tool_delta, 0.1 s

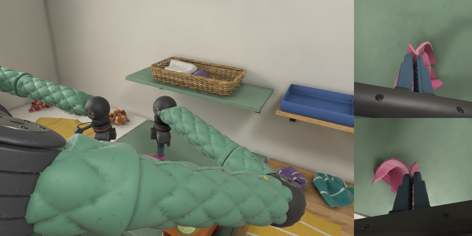R -51 617 872, -9 99 4, 19 6 -98, 4. L -255 617 855, 8 100 6, -8 -5 100, 4. Base. Camera 1558, 1 46 89, 100 -3 0

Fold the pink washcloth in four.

R498503476498500508496 L497497476501501500496 B500500500
